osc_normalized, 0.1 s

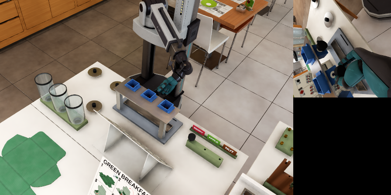R 487 398 924, 100 3 0, 1 -44 -90, 31, tips 14 21 122, 24 65 123, 6 69 123, -8 28 64, -17 31 56. Base. Camera 1425 1010 2067, -55 -40 -73, -64 77 6

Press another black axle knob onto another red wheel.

[0.013, 0.001, 0.005, 0.000, 0.000, 0.000, 0.65, 0.000, 0.000, 0.000, 0.000, 0.000, 0.000, 0.000, 0.000, 0.000, 0.000, 0.000, 0.000, 0.000, 0.000, 0.000, 0.000, 0.000, 0.000]
